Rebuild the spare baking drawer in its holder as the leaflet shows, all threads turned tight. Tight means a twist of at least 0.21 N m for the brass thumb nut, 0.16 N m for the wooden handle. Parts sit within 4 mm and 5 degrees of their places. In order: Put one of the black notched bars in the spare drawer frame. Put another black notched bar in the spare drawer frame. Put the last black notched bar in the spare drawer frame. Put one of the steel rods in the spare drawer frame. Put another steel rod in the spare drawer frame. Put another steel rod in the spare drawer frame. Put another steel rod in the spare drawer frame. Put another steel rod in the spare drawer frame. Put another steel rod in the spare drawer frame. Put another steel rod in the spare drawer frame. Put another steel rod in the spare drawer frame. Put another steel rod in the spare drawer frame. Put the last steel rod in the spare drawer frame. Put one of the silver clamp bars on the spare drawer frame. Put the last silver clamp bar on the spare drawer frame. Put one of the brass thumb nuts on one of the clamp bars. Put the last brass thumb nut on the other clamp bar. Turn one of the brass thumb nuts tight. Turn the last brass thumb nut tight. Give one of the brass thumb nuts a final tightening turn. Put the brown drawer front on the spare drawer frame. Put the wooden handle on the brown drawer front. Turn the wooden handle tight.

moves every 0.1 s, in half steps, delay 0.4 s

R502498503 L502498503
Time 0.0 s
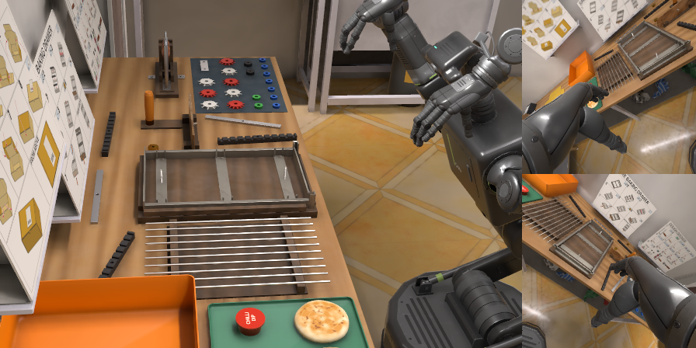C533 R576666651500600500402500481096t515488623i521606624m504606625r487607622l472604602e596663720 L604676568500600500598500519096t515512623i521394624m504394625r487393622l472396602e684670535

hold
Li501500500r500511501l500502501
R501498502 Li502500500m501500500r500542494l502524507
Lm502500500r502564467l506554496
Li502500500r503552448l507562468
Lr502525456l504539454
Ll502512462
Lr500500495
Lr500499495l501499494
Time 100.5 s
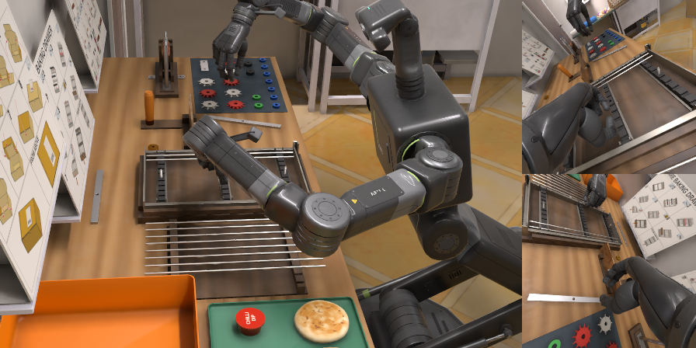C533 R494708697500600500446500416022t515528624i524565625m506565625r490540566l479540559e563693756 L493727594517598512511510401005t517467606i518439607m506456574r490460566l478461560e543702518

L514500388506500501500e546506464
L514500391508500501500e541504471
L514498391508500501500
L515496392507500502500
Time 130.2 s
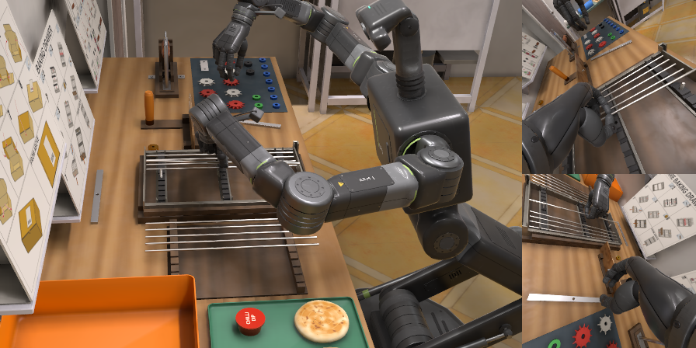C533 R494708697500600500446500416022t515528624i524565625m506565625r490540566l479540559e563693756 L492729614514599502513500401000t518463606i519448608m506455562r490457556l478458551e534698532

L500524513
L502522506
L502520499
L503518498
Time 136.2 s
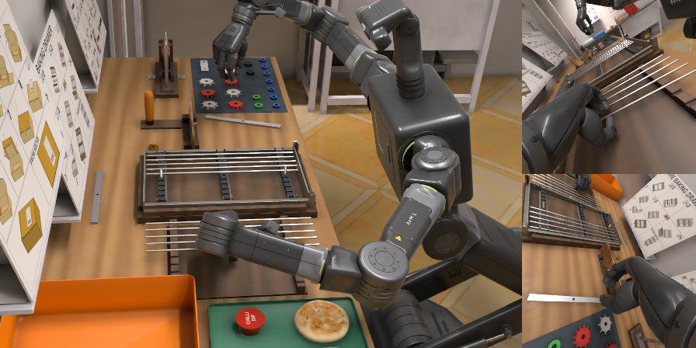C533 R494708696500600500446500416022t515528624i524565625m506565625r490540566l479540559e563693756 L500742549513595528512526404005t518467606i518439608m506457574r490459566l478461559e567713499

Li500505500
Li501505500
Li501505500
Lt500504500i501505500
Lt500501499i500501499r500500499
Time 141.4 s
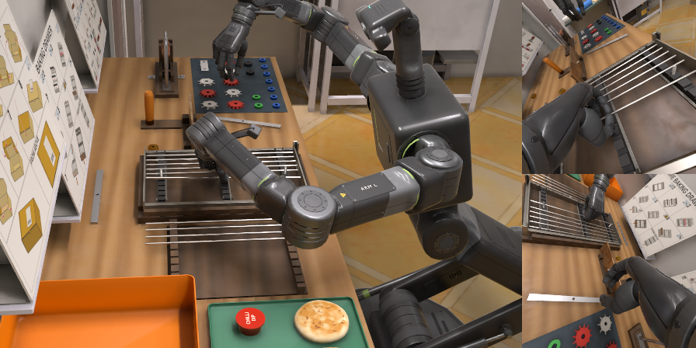C533 R494708697500600500446500416022t515528624i524565625m506565625r490540566l479540559e563693756 L492737608517598502512500401000t518463606i519448608m506455563r490457556l478458551e536703528

L502498499i499493500m500501506r500502504l500502504
Lt500502500r500504505l501503504
Lm500500506r500502506l501501505
Lm500500506r500500504
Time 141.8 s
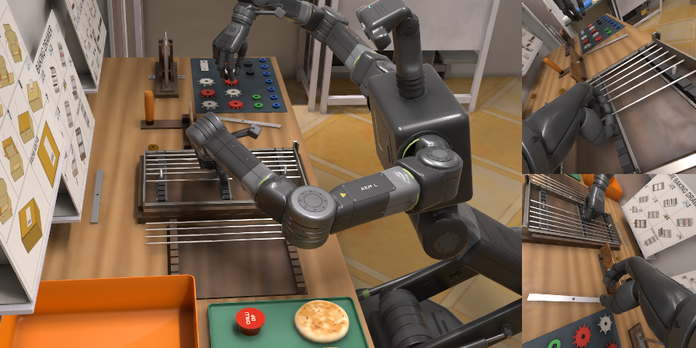C533 R494708697500600500446500416022t515528624i524565625m506565625r490540566l479540559e563693756 L492737608517598502512500401000t518464606i519446608m506455563r490457556l478458551e536703528

Lr500499503l500500503
Lr500500502
Lr500500502l500500502
Lr500500502
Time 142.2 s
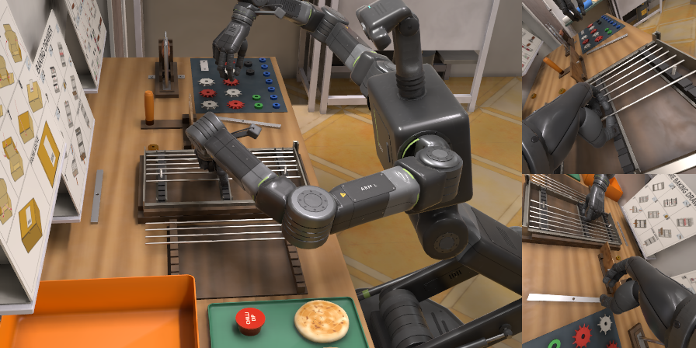C533 R494708697500600500446500416022t515528624i524565625m506565625r490540566l479540559e563693756 L492737608517598502512500401004t518467606i518439608m506457570r490460562l478461556e536703528

Ll501500501
L502494496
L500478490502500499500
L497464477503500500500e505482491
L500470452507500502500e520490467
L508486425510500503500
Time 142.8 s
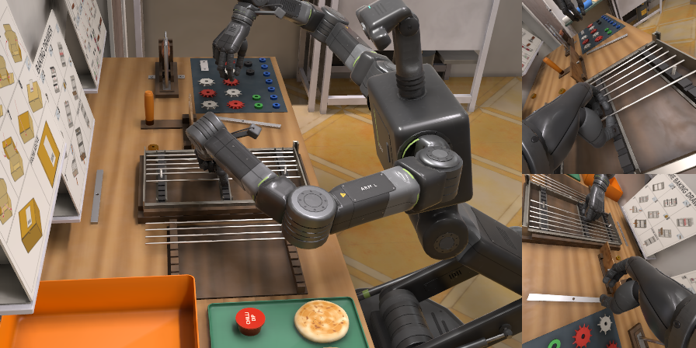C533 R494708697500600500446500416022t515528624i524565625m506565625r490540566l479540559e563693756 L492737608517598502512500401004t518467606i518439608m506457574r490459566l478461559e536703528

L512496402513500500500
L515498392516500501500
L515500389514500502500e558520437
L514500388514500502500e558514445
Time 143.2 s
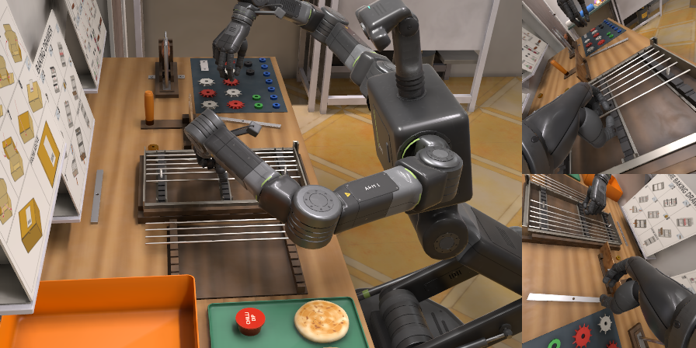C533 R494708697500600500446500416022t515528624i524565625m506565625r490540566l479540559e563693756 L492731602516598505512503401004t518467606i518439608m506457574r490459566l479461559e538701525

L513500386514500502500e558514450
L515502389514500502500e554516458
L514504401513500500500e544512468
L511508420511500501500e531508478
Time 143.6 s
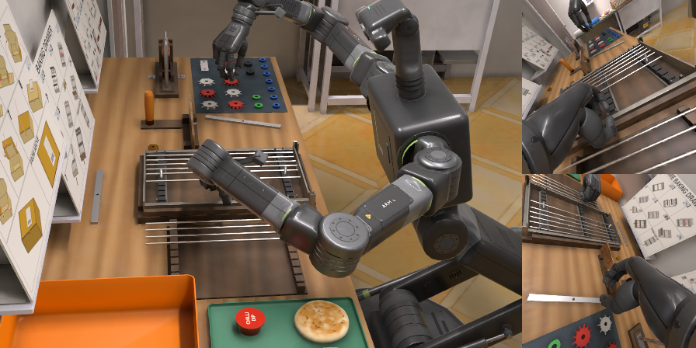C533 R494708696500600500446500416022t515528624i524565625m506565625r490540566l479540559e563693756 L495731580515598515512514402004t518467606i518439608m506457574r490459566l479461559e550706511

L508522448
L505530474503500500500
L503522490
L500508497
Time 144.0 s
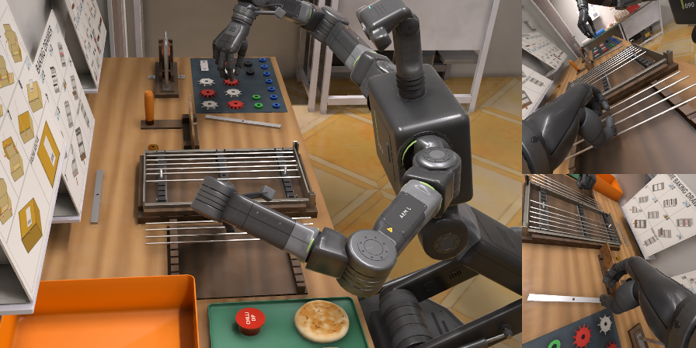C533 R494708696500600500446500416022t515528624i524565625m506565625r490540566l479540559e563693756 L498732559514596526512524404004t518467606i518439608m506457574r490459566l479461559e561709502

hold
hold
hold
L503498500
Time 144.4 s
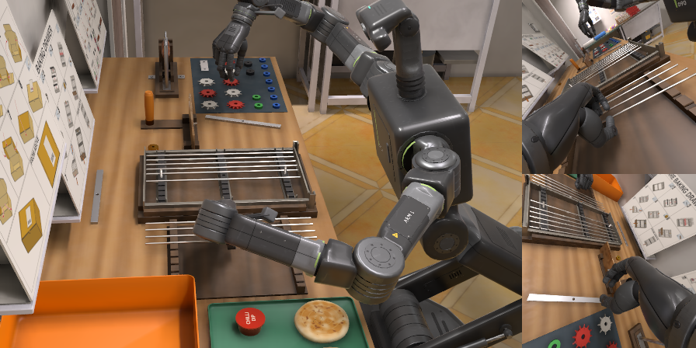C533 R494708696500600500446500416022t515528624i524565625m506565625r490540566l479540559e563693756 L498737553513595528512526404004t518467606i518439608m506457574r490459566l479461559e565711500

L503500500
L504508505
L506516508
L506520508
L505518506
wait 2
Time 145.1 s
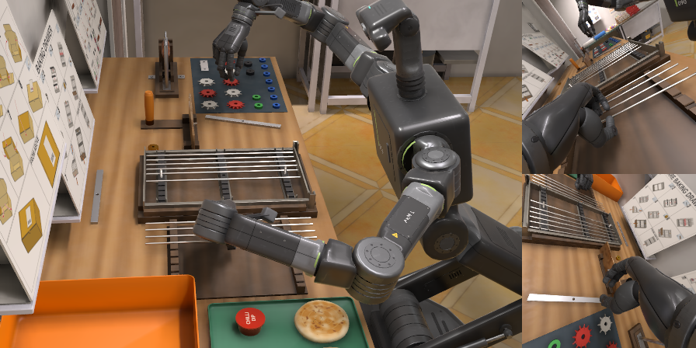C533 R494708696500600500446500416022t515528624i524565625m506565625r490540566l479540559e563693756 L498738554513595528512526404004t518467606i518439608m506457574r490459566l479461559e565711500

L503498500
Lt500496500i500505500
hold
Li500505500
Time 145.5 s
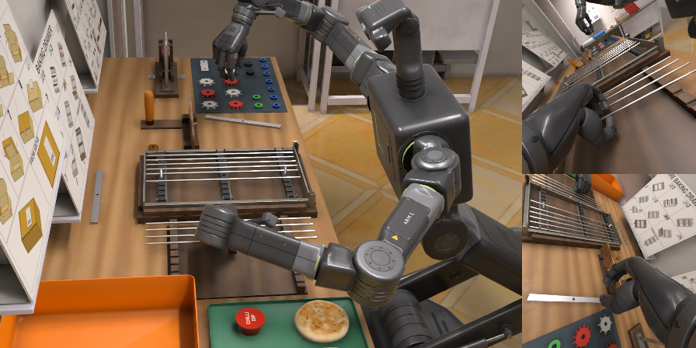C533 R494708696500600500446500416022t515528624i524565625m506565625r490540566l479540559e563693756 L499742555513595528512526404004t518467606i518439608m506457574r490459566l479461559e566713500

Lt500500501i501505500
Lt500503500i501505500
Li500503500
Lt500498499i500502499
Lt500494498i500503497m500500497r500500497l500500497
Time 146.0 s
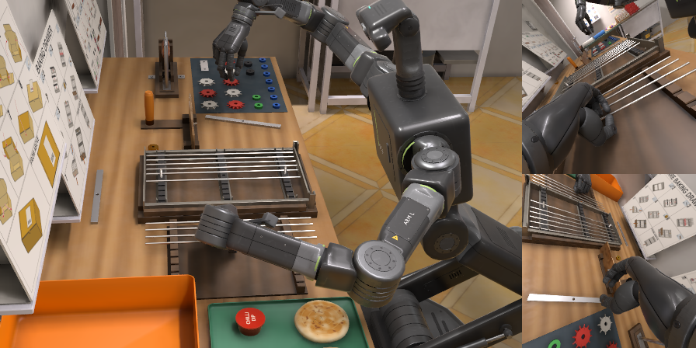C533 R494708696500600500446500416022t515528624i524565625m506565625r490540566l479540559e563693756 L499742555513595528512526404000t518464606i519443608m506457574r490459566l479461559e566713500

hold
Li500502499m500500497r500500497
Li500503499m500500497r500500497l501499498
Lm500500497l501499498
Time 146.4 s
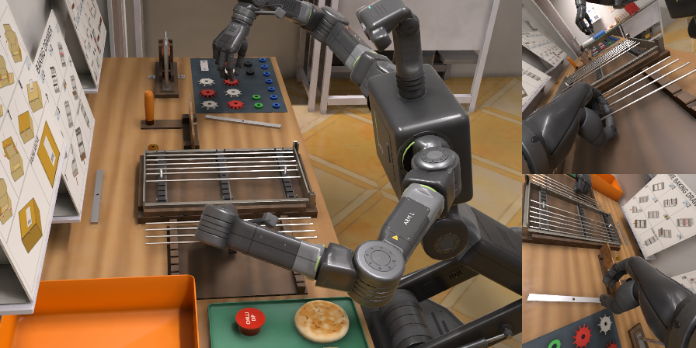C533 R494708696500600500446500416022t515528624i524565625m506565625r490540566l479540559e563693756 L499742555513595528512526404000t518466606i519447608m506457574r490459566l479461559e566713500

L500488500i501504498m500500497r500500497l501499498
L500470500t501496499m500500497r500500497l500500498
L503452500
L503444500m500500497r500499497l500500498
